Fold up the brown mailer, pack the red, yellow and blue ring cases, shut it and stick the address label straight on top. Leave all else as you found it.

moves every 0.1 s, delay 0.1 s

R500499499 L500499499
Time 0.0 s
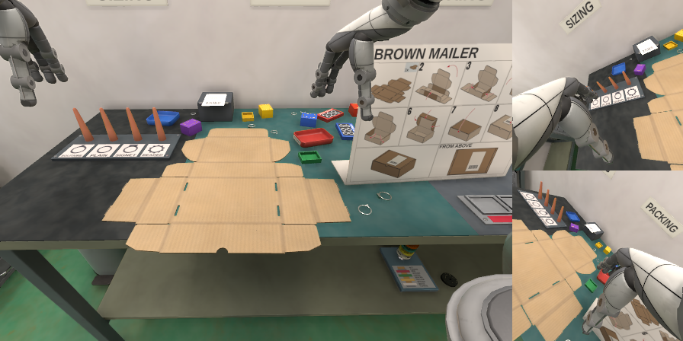C537 R537537352500600500462500592104t509490633i525612635m507613635r489613631e623526318 L417528346500600500538500408104t509510633i525388635m506387635r489387631e368511262 E477537

R500498499 L499498498
R500494498e499496502 L499495498e500496501
R499489498e499491502 L499490498e500491501
R499485498e499485502 L500485498e500486501
R500481499e499482502 L500480498e500482501
R500476499e498479502 L500476499e501479501
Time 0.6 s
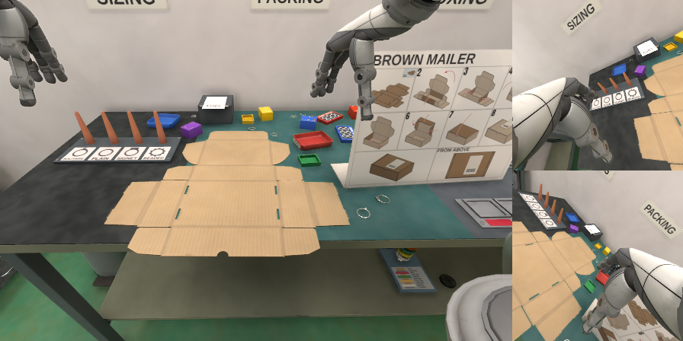C537 R537537352500600500462500592104t509490633i525612635m507613635r489613631e623526318 L416528346500600500538500408104t509510633i525388635m506387635r489387631e368511261 E477537

R500472499e496479505 L499473499e502478502
R499473498e496480505 L499474499e501479502
R499476498e498479503 L499476499e500479501
R499479498e499479501 L500479498e500480501
R500478499e499480502 L500478498e500480501
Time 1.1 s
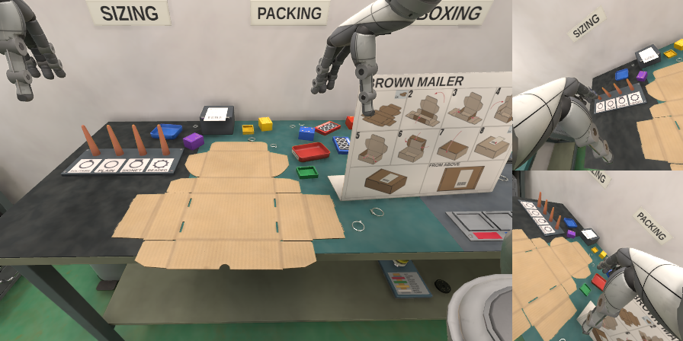C537 R537536352500600500462500592104t509490633i525612635m507613635r489613631e622526319 L416527346500600500538500408104t509510633i525388635m507387635r489387631e369510262 E477537

R500477499e498480502 L500477498e500479501
R499478499e499479502 L499478499e500480501
R499478498e499480502 L499479499e500480501
R499478498e499480502 L499479499e500480501
R500479499e499480501 L500479498e500480501
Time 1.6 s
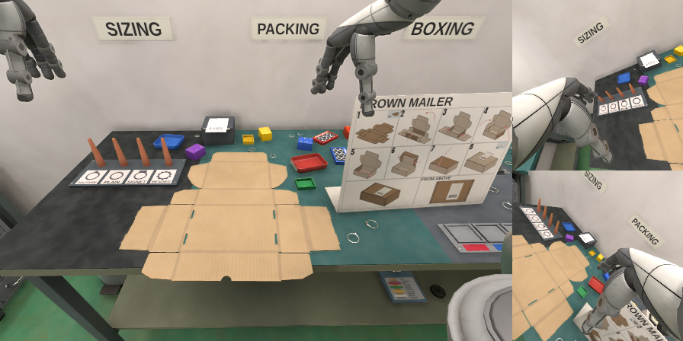C537 R537536352500600500462500592104t509490633i525612635m507613635r489613631e622526319 L416527346500600500538500408104t509510633i525388635m507387635r489387631e369510262 E477537

R500480499e499480501 L500479498e500481501
R500480498e499481502 L499480498e500482501
R499478498e498481503 L499478498e500481502
R499478499e499480502 L499479498e500480501
R499477499e499479502 L500478499e500479501
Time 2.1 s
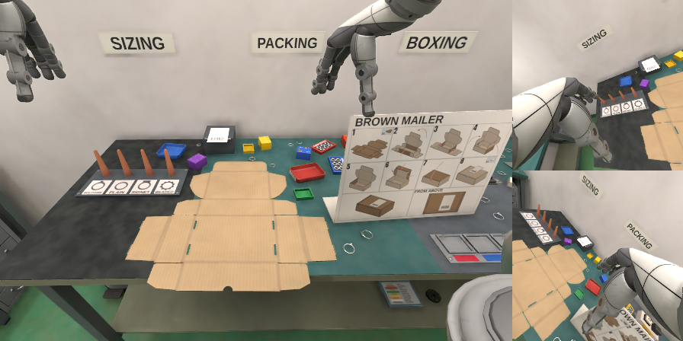C537 R537536352500600500462500592104t509490633i525612635m507613635r489613631e622526318 L416527345500600500538500408104t509510633i525388635m506387635r489387631e368510261 E477537

R500478498e499480502 L500478498e500480502
R500477498e499479502 L500476498e500479502
R500477498e499478502 L499477498e500479501
R499477498e499478502 L499478499e500479501
R499477498e499479502 L499478499e500479501
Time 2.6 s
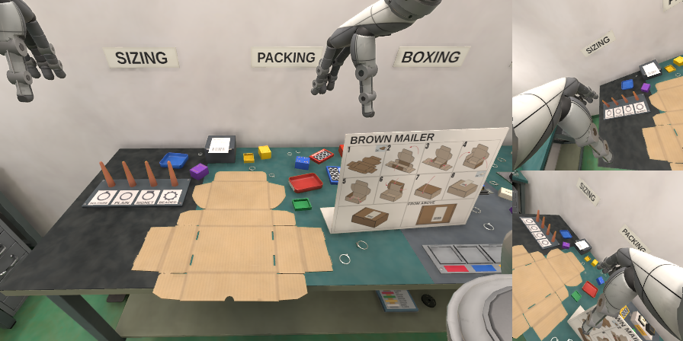C537 R537536352500600500462500592104t509490633i525612635m507613635r489613631e622526318 L417527345500600500538500408104t509510633i525388635m507387635r489387631e368510261 E477537

R499477499e499479502 L500477498e500479501
R500478499e499479502 L500478498e500479501
R500480498e500479500 L500481498e499480501
R500484498e501481499 L499485498e499484501
R500490498e500488500 L499490498e499490501
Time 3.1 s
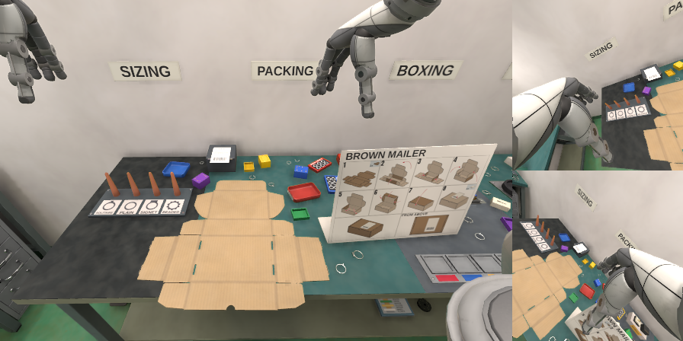C537 R537537352500600500462500592104t509490633i525612635m507613635r489613631e623525317 L417528345500600500538500408104t509510633i525388635m507387635r489387631e368510261 E477537

R499494498 L499494498
hold
hold
R500499499
hold
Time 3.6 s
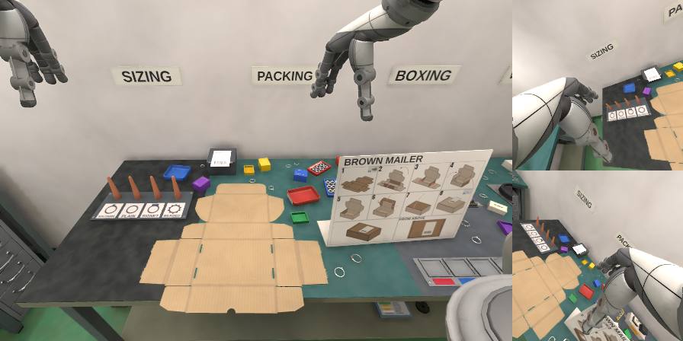C537 R537537352500600500462500592104t509490633i525612635m507613635r489613631e623526318 L417529345500600500538500408104t509510633i525388635m506387635r489387631e368511261 E477537

hold
B499504497
L499499499 B496513491
B492524484
B489534477
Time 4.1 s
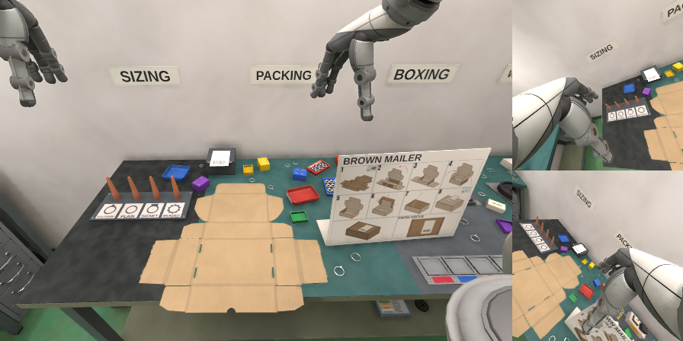C537 R537538352500600499462500592104t509490633i525612635m507613635r489613631e622526317 L416528345500600500538500408104t509510633i525388635m507387635r489387631e367511260 E477537

B486544471
B484553465
B482558461
B482563458
B481566456
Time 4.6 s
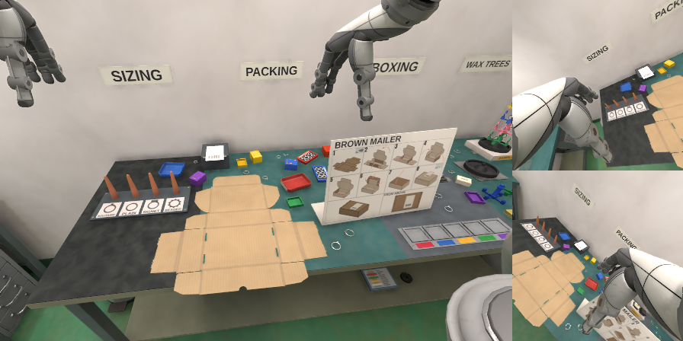C537 R537537352500600500462500592104t509490633i525612635m507613635r489613631e622526314 L416528345500600500538500408104t509510633i525388635m507387635r489387631e366511261 E477537

R500499499 B481567455
B481565456
B481563458
B483557462
B485550467
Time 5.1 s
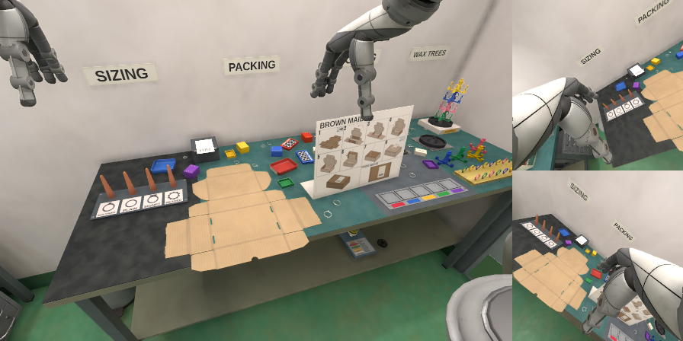C537 R537537352500600500462500592104t509490633i525612635m507613635r489613631e623526315 L417528346500600500538500408104t509510633i525388635m507387635r489387631e367511262 E477537

B487542472
B489533478
B493522485
B497511492
hold
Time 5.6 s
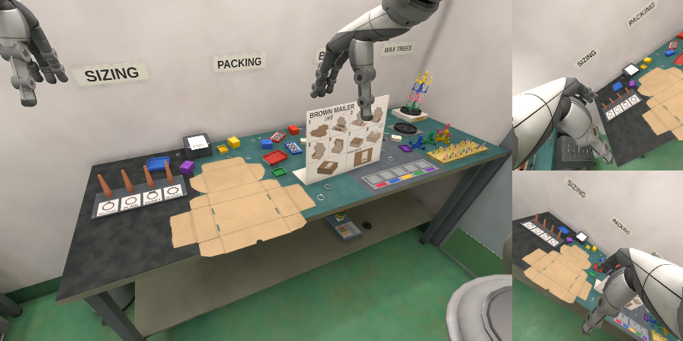C537 R537537352500600500462500592104t509490633i525612635m507613635r489613631e624527318 L417529346500600500538500408104t509510633i525388635m507387635r489387631e369511262 E477537

hold
hold
hold
hold
hold
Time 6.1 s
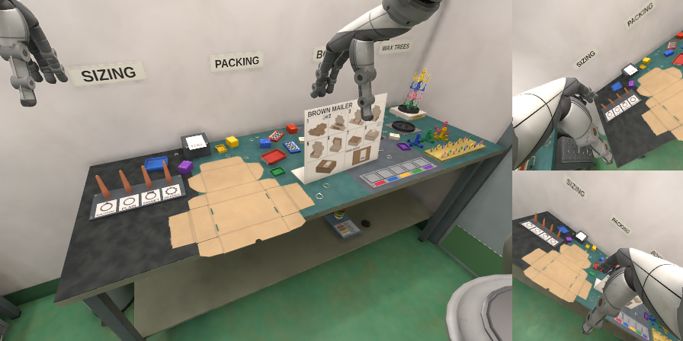C537 R537538352500600499462500592104t509490633i525612635m507613635r489613631e623526317 L416528345500600500538500408104t509510633i525388635m507387635r489387631e368511261 E477537

hold
hold
hold
hold
hold
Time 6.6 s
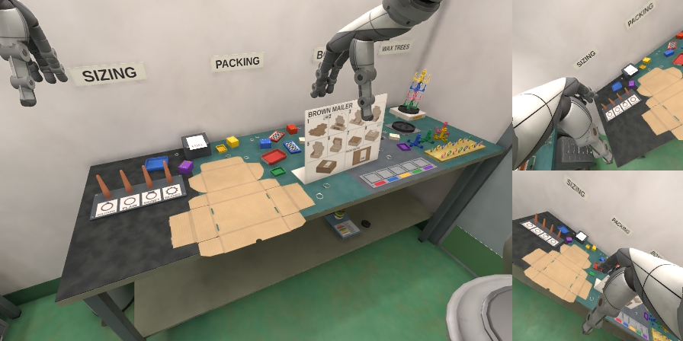C537 R537537352500600500462500592104t509490633i525612635m507613635r489613631e623526317 L416528346500600500538500408104t509510633i525388635m507387635r489387631e368511261 E477537

Lr500504501
Lr499525499
Li501500500r499561478
Lr500564450
Lr502541444
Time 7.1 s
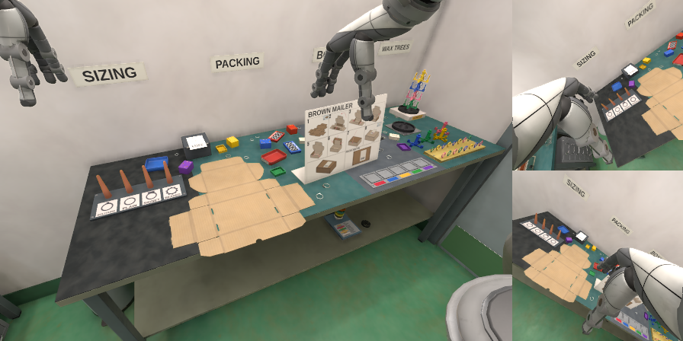C537 R537537352500600500462500592104t509490633i525612635m507613635r489613631e623526317 L417528346500600500538500408104t509510633i525388635m506387635r487416629e368511261 E477537

Lr502511461
Lr501501488
Lr500499496
hold
Rr500496501
Rr499475498 Lr500500499
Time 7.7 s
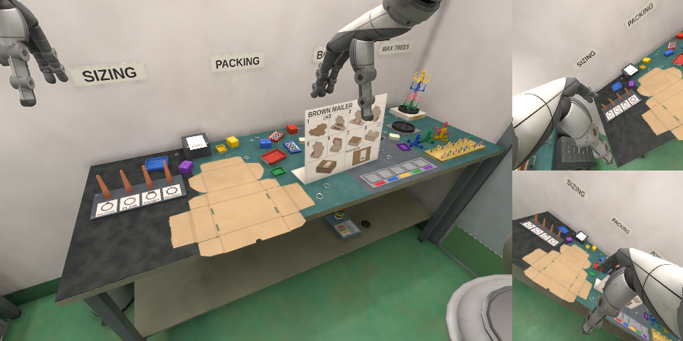C537 R537537352500600500462500592104t509490633i525612635m507613635r489613631e623526317 L416528346500600500538500408104t509510633i526388635m507387635r489456572e368511261 E477537

Ri501500500r499439478
Rr500436450
Rr502460445
Rr502489461
Rr501499488
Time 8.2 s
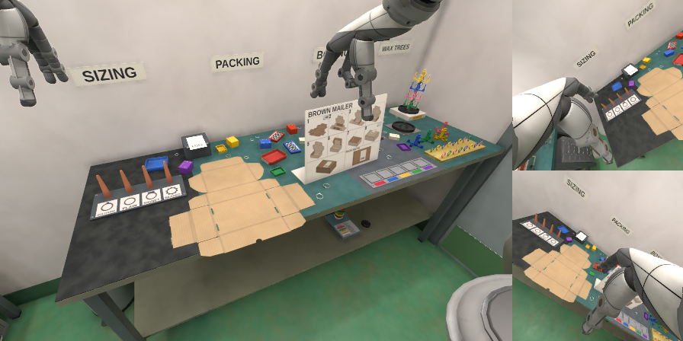C537 R537537352500600500462500592104t509490633i526612635m507613635r488543587e623526317 L417528346500600500538500408104t509510633i526388635m507387635r489456572e368511261 E477537

Rr500500495
Rr500500498
R497500497499500501500
R493501495497501504500
R487503493495502508500
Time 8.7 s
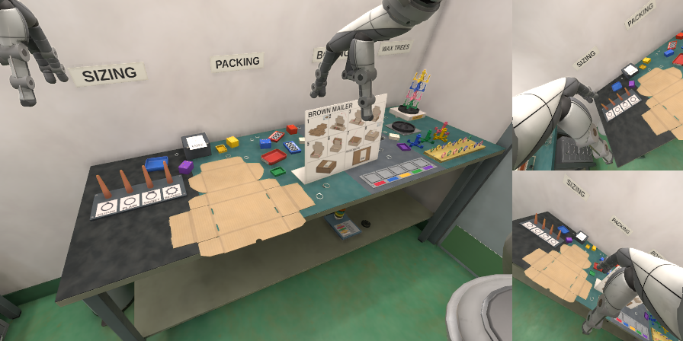C537 R537538352499600499462501592104t509490633i526612635m507613635r489543571e623526318 L417528346500600500538500408104t509510633i526388635m507387635r489456572e368511261 E477537

R482504490492503512500
R477505486488504516500e501505501
R471504482484505520500e502507501
R467502479480508523500e502507501
R465499477475510526500e501510502
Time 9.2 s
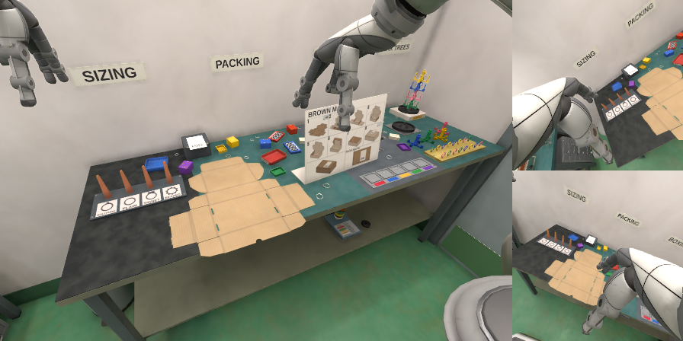C537 R526540346476595483466508594104t509490633i526612635m507613635r489543571e623529318 L417528346500600500538500408104t509510633i526388635m507387635r489456572e368511261 E477537

R464493476469513528500e502512502
R464487477463515530500e503513501
R465481481457518531500e503514501
R469475487450521530500e503514501
R474470496443523530500e502516501
